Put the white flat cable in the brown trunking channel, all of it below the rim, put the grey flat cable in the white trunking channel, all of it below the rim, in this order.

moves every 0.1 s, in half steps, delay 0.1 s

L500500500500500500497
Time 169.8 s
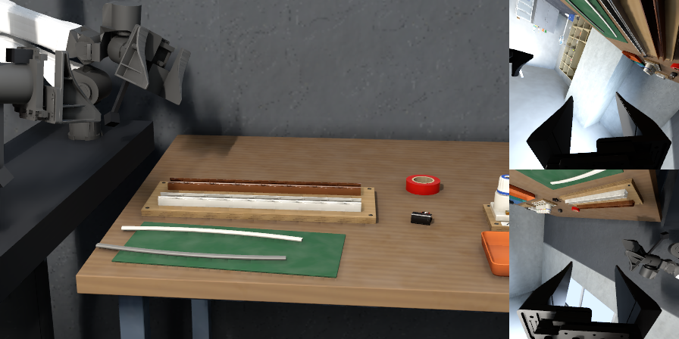C519 R436583556573521565433507573075 L458591619557511419565554553075

L504504494504498502500
L509510483508496503494
L516516469515494509500
L523522456521490511493
L530524448527488510500
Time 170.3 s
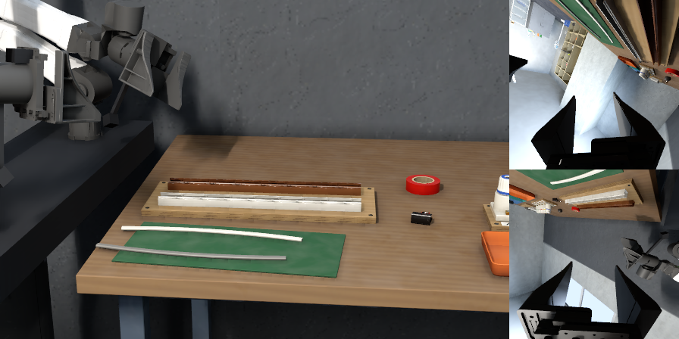C519 R436583556573521565433507573075 L460594615559520422561553559059

L534526439529486512493
L535528435529486512500
L535528431529486512493
L537526429529486512500
L535528427529484514493
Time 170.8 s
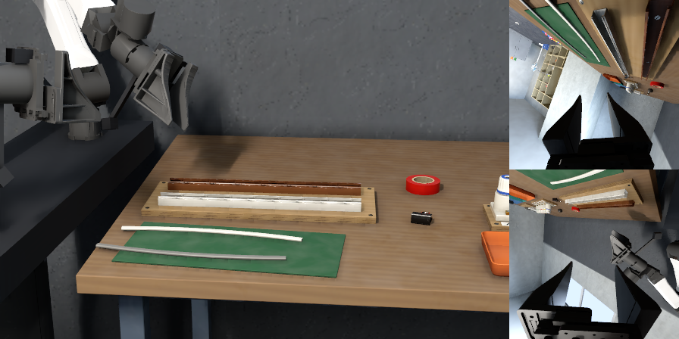C519 R436583556573521565433507573075 L467602600563547438547541578045

L531532428529486514500
L531536430531486516493
L531538434531486518500
L529538436531486518497
L528544436531486518500
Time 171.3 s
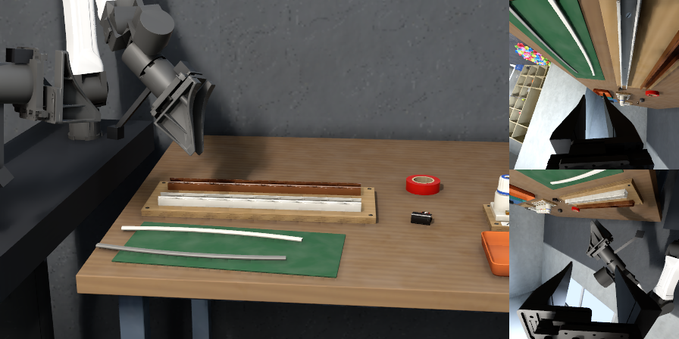C519 R436583556573521565433507573075 L475609583562568461532523592028

L524548440531486518500
L519554451531486518500
L515548461527488514500
L510542471519492511500
L507538479511496507500
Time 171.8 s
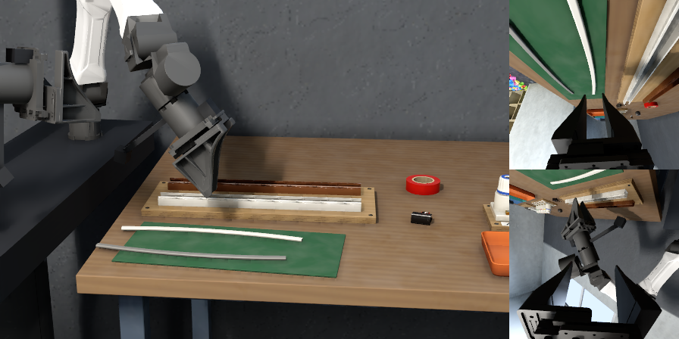C519 R436583556573521565433507573075 L481619570555582486520503598028

L503528488506498504500
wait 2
L500502498
hold
L500510500
L502522504502500504496
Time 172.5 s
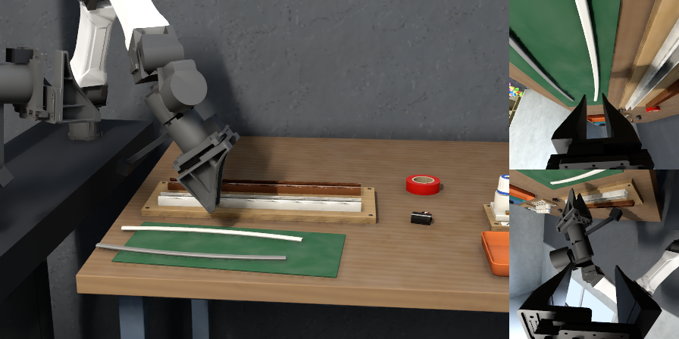C519 R436583556573521565433507573075 L482623568554584489519500598028

L502534504503500508500
L502540506503500510496
L504540504
L506536502500500502500
L504534500
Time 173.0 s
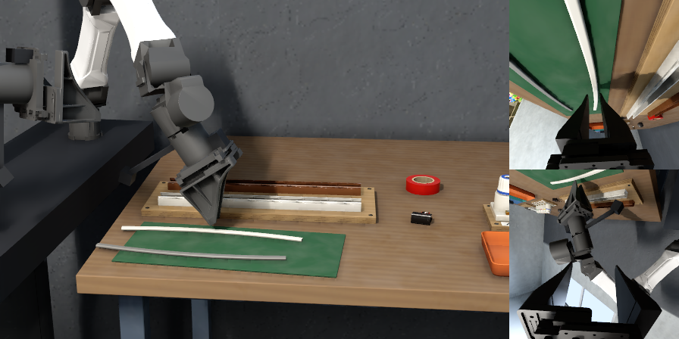C519 R436583556573521565433507573075 L482630569549587491518500598020

L502530502
L500524502
L500516504502500502497
L500516504
L498516502500502502483
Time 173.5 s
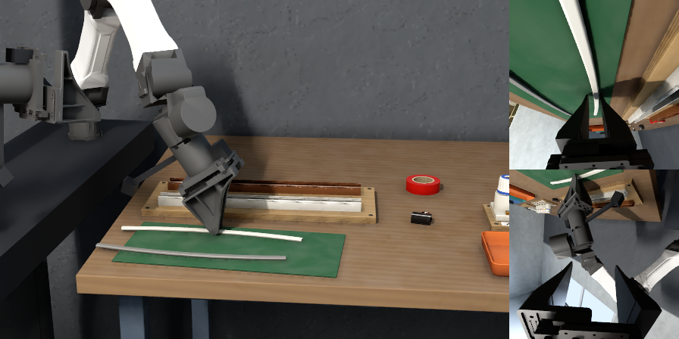C519 R436583556573521565433507573075 L483634569550586491518500598017

L500516502
hold
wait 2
L498498502
L500476502
L502444502
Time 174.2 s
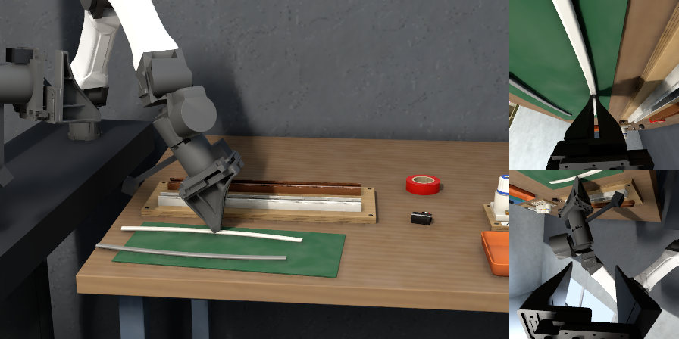C519 R436583556573521565433507573075 L483633570550586491519499598004

L506414500498498500500
L515396513496496498500
L523402534494496498500
L532432562494496498500
L540466581496496498500
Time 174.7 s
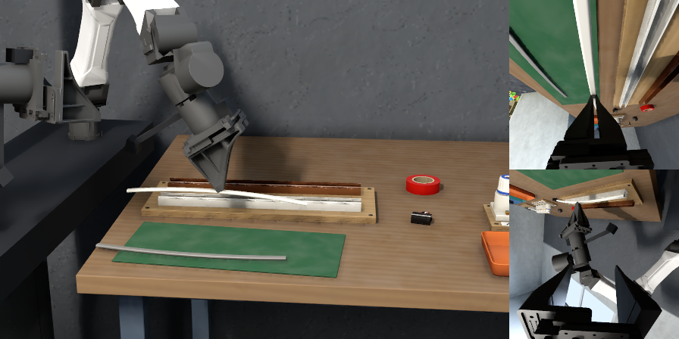C519 R436583556573521565433507573075 L486615575549587492516500599004

L541488595500496500500
L541492597500496500500
L543490597498496498500
L543490593496496498500
L540496585
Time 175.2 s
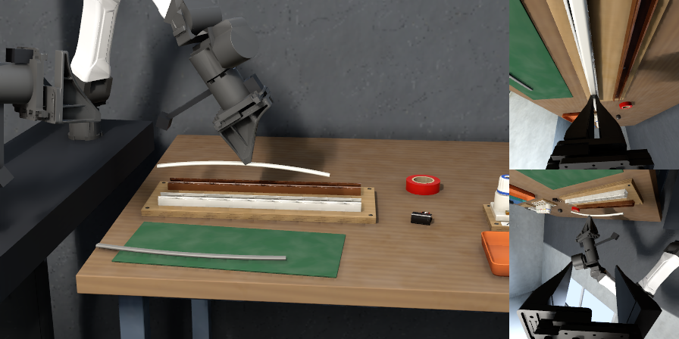C519 R436583556573521565433507573075 L496614599549587494512500599004

L535504570
L526512550
L516514531
L509506515
hold
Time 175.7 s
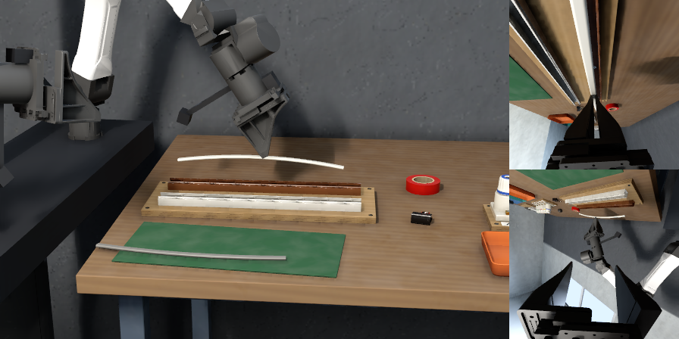C519 R436583556573521565433507573075 L502617612549587494511501599004

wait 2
L508502501498500496500
L510512503
L510524503500498496500
L508532501
L504538502
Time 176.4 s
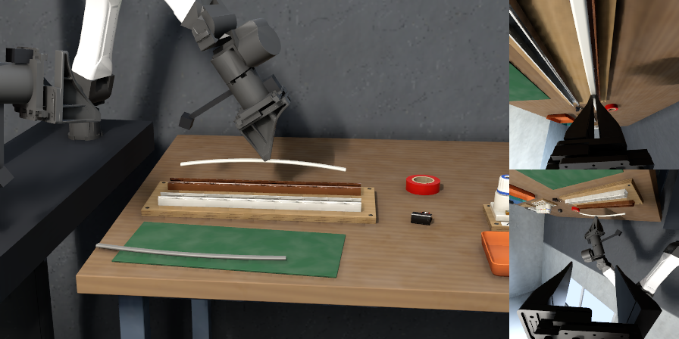C519 R436583556573521565433507573075 L503619613550586494511501599004

L500540502
L502534504
L502526500
L504516500
L504510502
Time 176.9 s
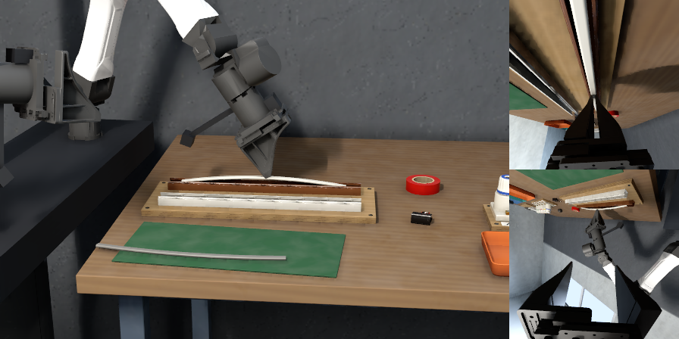C519 R436583556573521565433507573075 L503627613550586494511500599004

L502506502
hold
hold
hold
L502504502500500500510
L502504502500500500505
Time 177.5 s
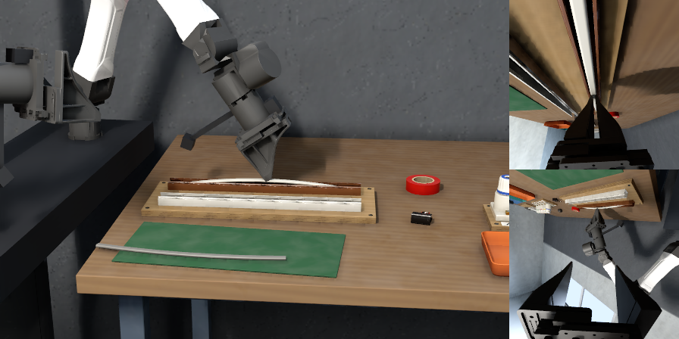C519 R436583556573521565433507573075 L504628613551586494511501599004

L502504500
hold
hold
hold
hold
L502504500500500500492
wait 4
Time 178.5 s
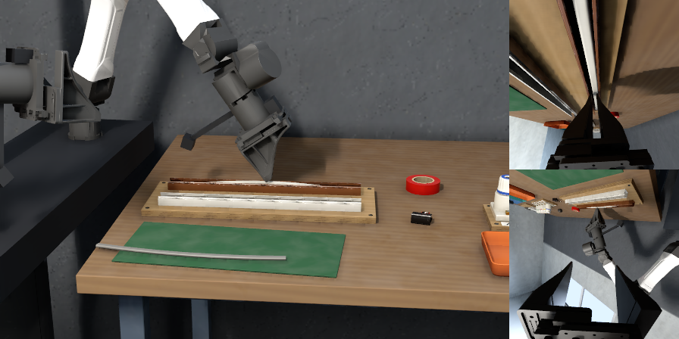C519 R436583556573521565433507573075 L504628613551586494511500599002

hold
L502506500
L502512500
L502516502
L500518502
L498514500
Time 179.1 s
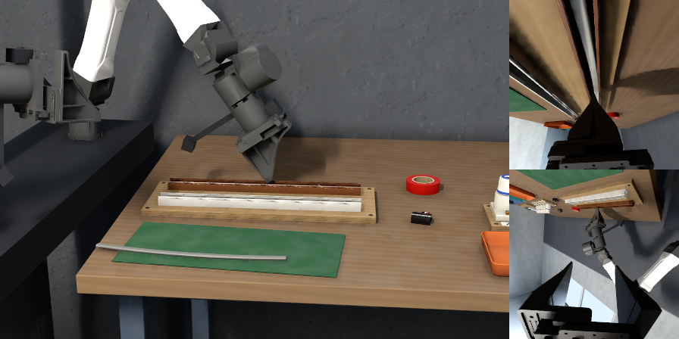C519 R436583556573521565433507573075 L504629613551586494510501599000

hold
L500506504
hold
hold
R508506497498504504497 L498492500
R516516497499510510492 L498476502
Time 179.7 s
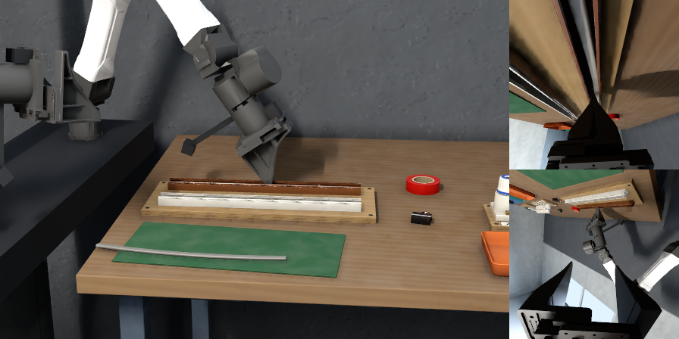C519 R436583555573521565433507574074 L504630613551586494511501599000

R524524494497516516500 L498452506
R533528492497522518494 L496430506
R541532491496526522500 L489416521
R543534491496528524494 L477418538498500496525
R547536487496530524500 L462430557
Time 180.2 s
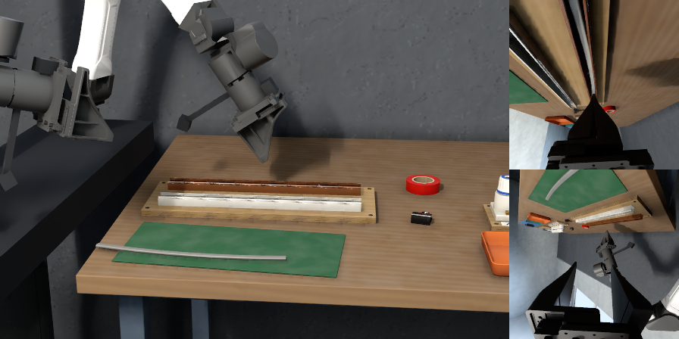C519 R443591554578536551445501583055 L502617616550586494510500599000

R547538485498530524493 L449446570500500500540
R545540487498530524500 L443456578502500504529
R545540489496528526494 L443458576502500504529
R547538489496528526500 L445460572500502502500
R547536489496530526494 L448462564500502502506
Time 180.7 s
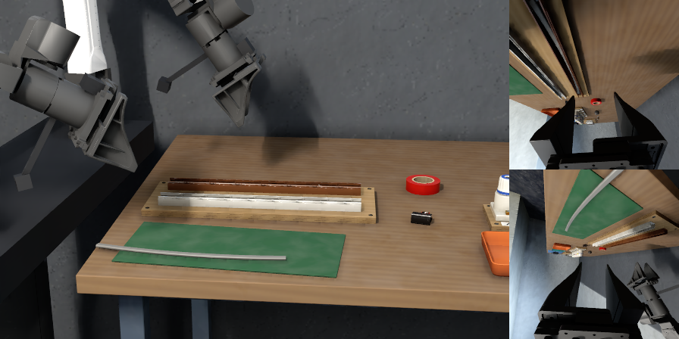C519 R454601550578555530468495595042 L491604633551586495510500600069

R543540489496530526500 L456470553
R541544489496528526494 L467480538
R539546487496528526500 L480490524
R539546487494530527500
R539546489494530527500
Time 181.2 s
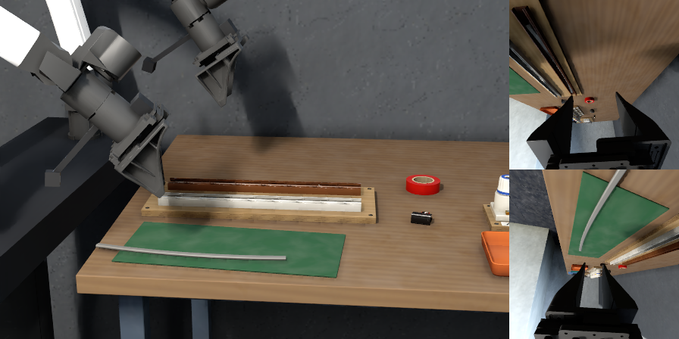C519 R464611548568572509493494600030 L484598643551586494510500599075

R537546489494528527500
R531544490496526524500
R527538490495522520497
R522532492497516514497
R518526493499510508500 L494500500
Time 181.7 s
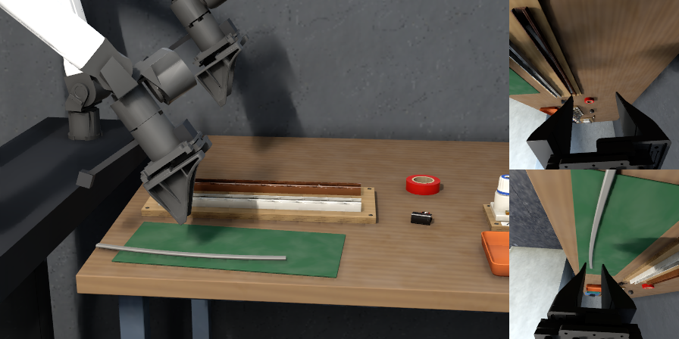C519 R472621546553584493515499599027 L483598643551586495510500599075

R510516495
hold
L496502502
hold
R506502500
R508510497500502502500
R508522497500502504497
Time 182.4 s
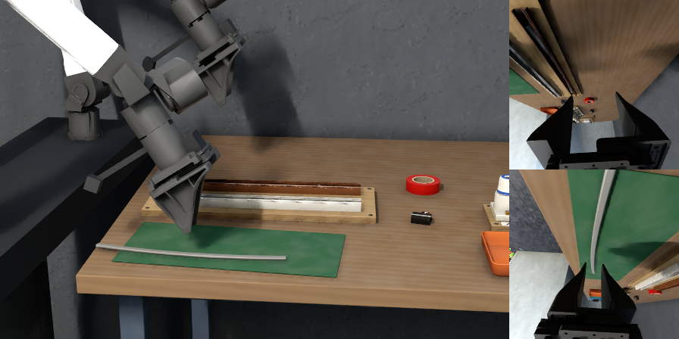C519 R473624545551586491518500598027 L483598643551586495510500599075

R508532497502500504500
R506536496502500504496
R504536496
R500536496
R498532498
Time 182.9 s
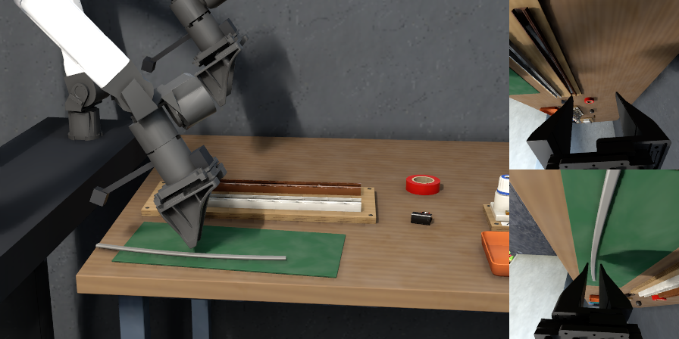C519 R475631544548587491518500598020 L483598643551586495510500599075

R498528498
R498518498
R498516498500500502497
R498516498500500502480
hold
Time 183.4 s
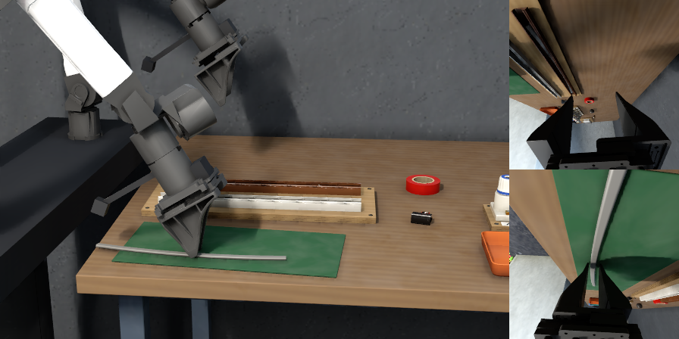C519 R475634544549587491518500598017 L483598643551586495510500599075

R496516496
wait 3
R496498496
R496476496
R496446496
R504418502
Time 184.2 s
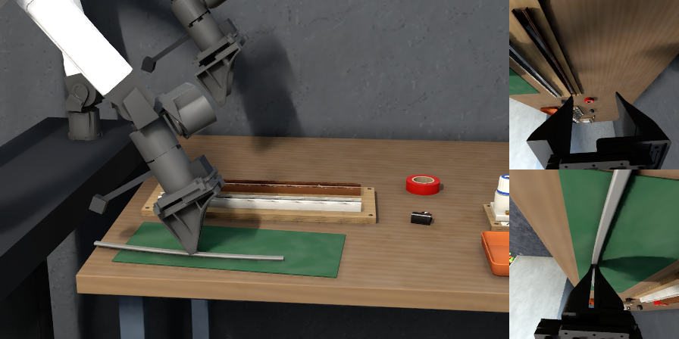C519 R474632544547588490518501598004 L483598643551586495510500599075

R517404517502498496500
R528408534504496496500
R536432560
R542460579500496498500
R546484589500496500500
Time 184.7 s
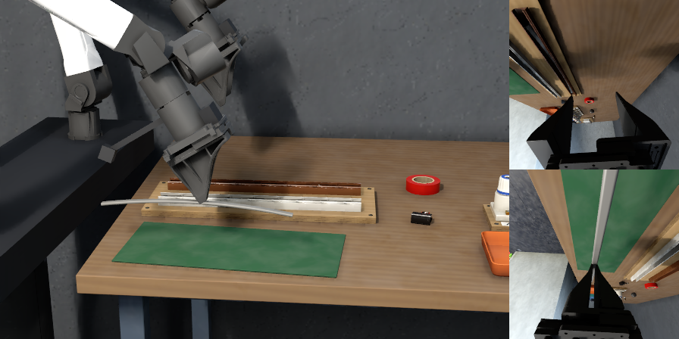C519 R479613552548587492516500599004 L483598643551586495510500599075

R549494591500496500500
R549498591498496500500
R547500593498496500500
R547502591500496500500
R546504587500496500500
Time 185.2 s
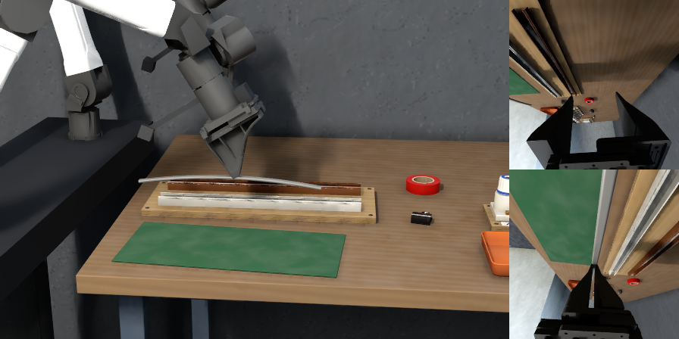C519 R491612574548587494513500599004 L483598643551586495510500599075

R542510577
R535516566
R521520547
R514522529
R505516514
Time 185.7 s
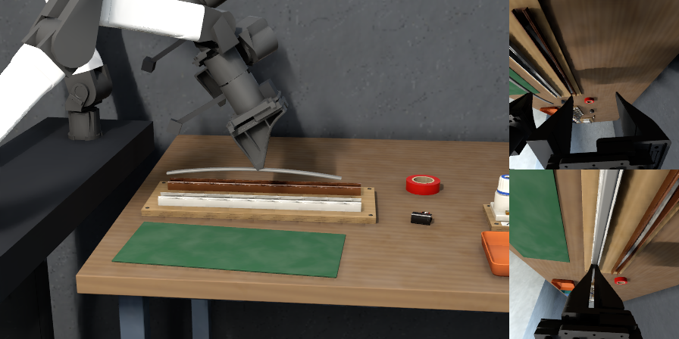C519 R500615590548587495511500599004 L483598643551586495510500599075

hold
R502500504
hold
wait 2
R510508503
R518518503500498500500
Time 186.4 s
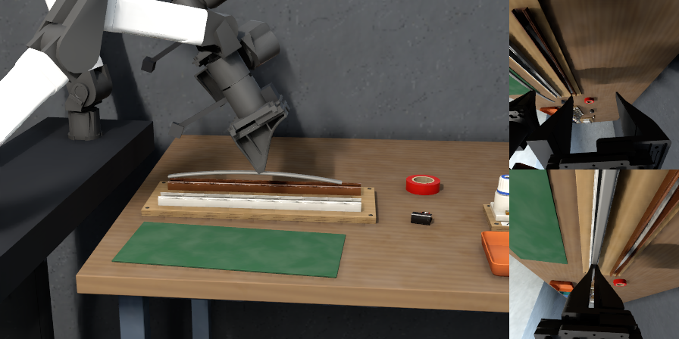C519 R500616591548588495511500599004 L483598643551586495510500599075

R514528505
R510532499
R508534497
R506534496
R504532496
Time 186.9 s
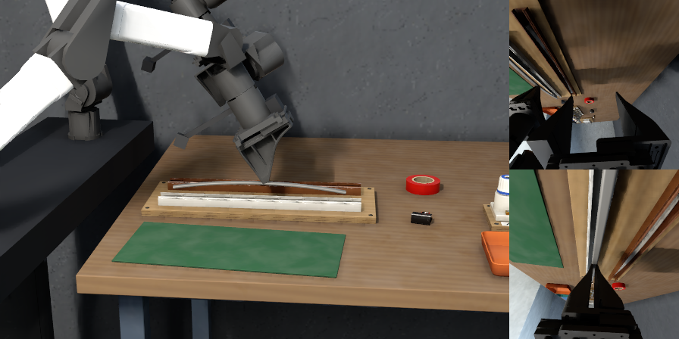C519 R502622592548588495510500599004 L483598643551586495510500599075

R502528498
R502522498
R504514494
R502508496
hold
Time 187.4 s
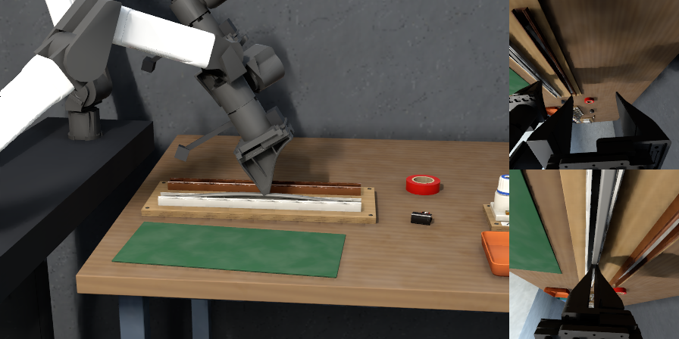C519 R502626592548588495510500599004 L483598643551586495510500599075

hold
hold
R502504498500500500510
R502504498500500500505
hold
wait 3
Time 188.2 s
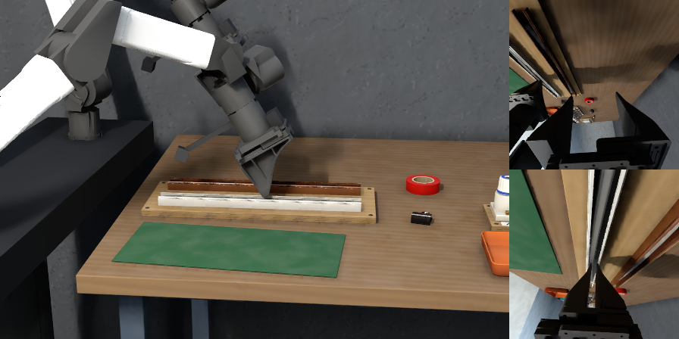C519 R502627591548588495510501599008 L483598643551586495510500599075

hold
R504494498
R504480498
R502462498
R500444498
R491426493
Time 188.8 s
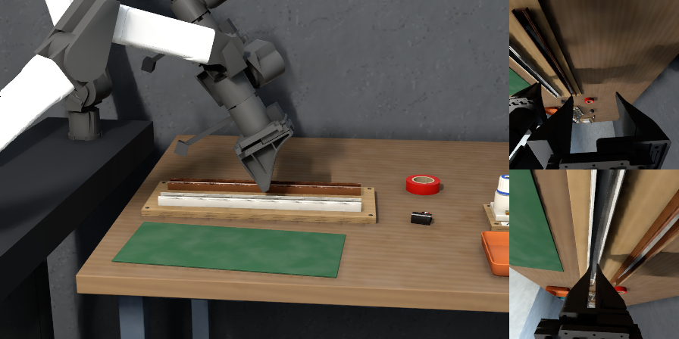C519 R502623591547588494510501599008 L483598643551586495510500599075

R481414485502500500522
R464416474
R450426468502500498534
R439438456
R441446458502500500518
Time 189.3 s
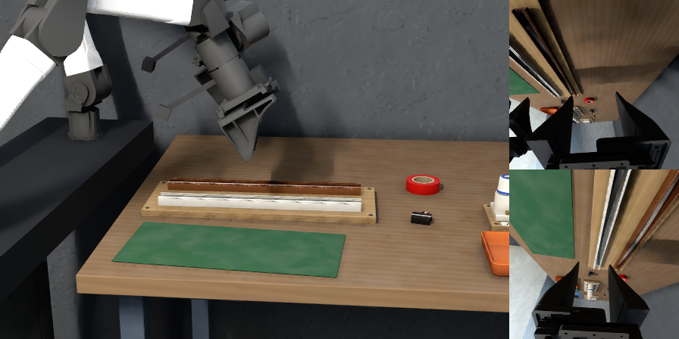C519 R494606585548588495510500600053 L483598643551586495510500599075

R443454462500500500500
R448460470500500500505
R458468473
R464476478
R477484488
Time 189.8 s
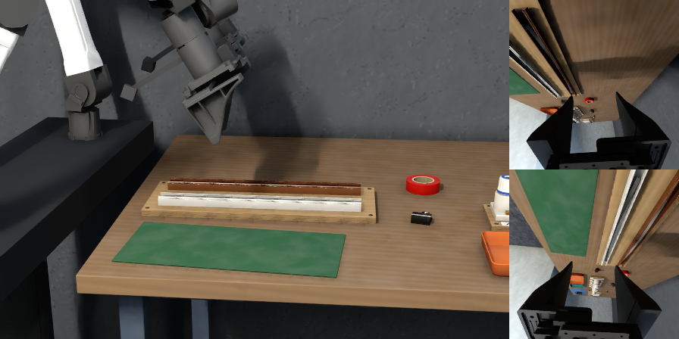C519 R482596577548588495510500599075 L483598643551586495510500599075

R488492495
hold
hold
hold
hold
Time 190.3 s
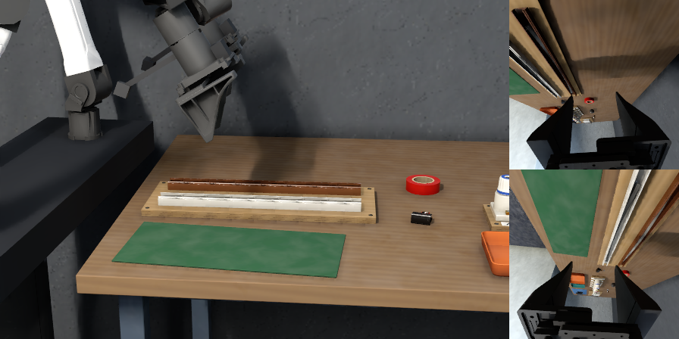C519 R481595576548588495510500600075 L483598643551586495510500599075

hold
hold
hold
hold
hold
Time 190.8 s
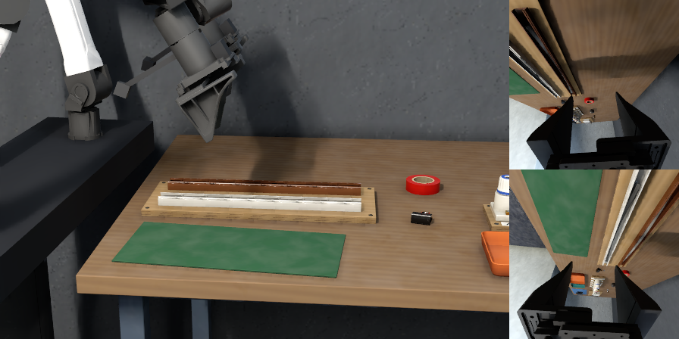C519 R481595576548588495510500600075 L483598643551586495510500599075

done
